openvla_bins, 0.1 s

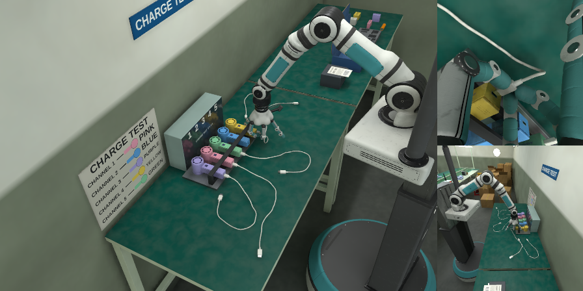R 195 -49 1840, 5 75 66, -47 60 -64, 11, tips 0 -13 132, 97 -32 142, 8 12 132, -8 12 132, -92 -30 144. Base. Camera 1218, -7 -76 -65

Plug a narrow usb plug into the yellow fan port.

128 128 129 127 128 127 0 128 128 128 128 128 128 128 128 128 128 128 128 128 128 128 128 128 128
